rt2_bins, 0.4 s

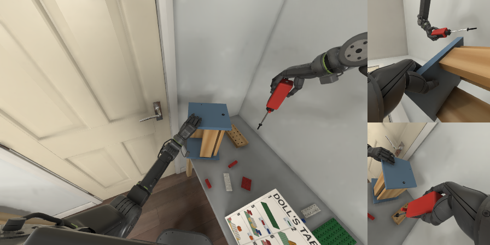R 581 -294 1273, 10 -9 -99, 77 64 2, 37, tips 9 19 104, 27 65 108, 9 72 108, -12 59 104, -23 56 92. L 600 -2 1065, 93 -35 -6, 11 44 -89, 8, tips 26 -35 103, 19 -60 108, 2 -51 107, -10 -46 102, -24 -70 92. Base. Camera 136 8 1549, 67 8 -73, 12 -99 0

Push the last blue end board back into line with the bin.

0 128 128 128 128 128 128 186 128 128 128 128 128 128 128 128 128 128 128 128 128 128 128 112 100 128 129 128 119 255 128 128 128 128 128 128 128 128 128 128 128 128 128 128 128 144 137 137
